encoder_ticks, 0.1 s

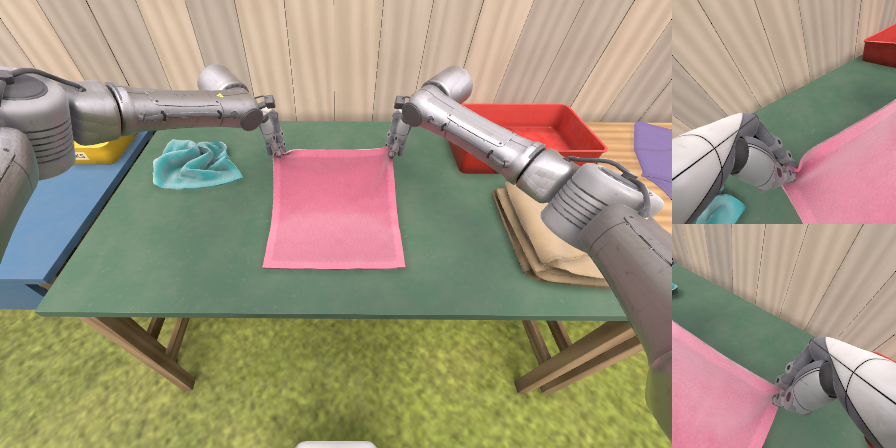R joints 63 34 -53 68 59 -60 42, 833 -147 127, -12 24 -96, 99 9 -10, 0, tips 17 42 135, 26 53 135, 6 54 136, -11 52 132. L joints 83 41 -95 69 85 -36 50, 836 153 128, -12 -24 -96, -99 11 10, 0, tips 17 -42 135, 25 -54 136, 9 -55 137, -11 -51 132. Torso joints 738. Base. Head 0 49. Camera 136 0 633, 65 0 -76, 0 -100 0
2768,2432,1449,2818,2718,1366,2528,0,17,42,135,26,53,135,6,54,136,-11,52,132,2993,2516,964,2831,3019,1640,2621,0,17,-42,135,25,-54,136,9,-55,137,-11,-51,132,738,0,0,2048,2049,2603

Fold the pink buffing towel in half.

2768,2432,1449,2818,2717,1366,2528,0,22,77,118,19,34,126,5,42,130,-11,52,132,2993,2517,964,2832,3018,1640,2622,0,22,-77,118,20,-35,127,6,-42,130,-11,-51,132,738,0,0,2048,2049,2603
